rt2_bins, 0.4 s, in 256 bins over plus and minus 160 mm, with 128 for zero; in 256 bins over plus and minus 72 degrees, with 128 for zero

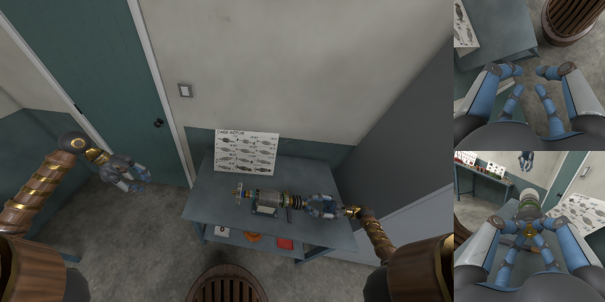R 469 -427 113, 17 98 1, 91 -16 -40, 25, tips 0 -21 176, 23 -1 177, 0 23 177, -22 0 177. L 493 395 287, 0 -43 -90, -96 -25 12, 42, tips 0 31 179, 31 0 179, 0 -31 179, -31 0 179. Base. Head 0 46. Camera 114 1 896, 69 0 -72, 0 -100 0

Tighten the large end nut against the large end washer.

0 128 129 128 142 198 134 242 128 128 128 128 128 128 128 128 128 128 128 128 128 128 128 128 128 128 199 128 128 128 128 128 128 128 128 128 128 128 128 128 128 128 128 128
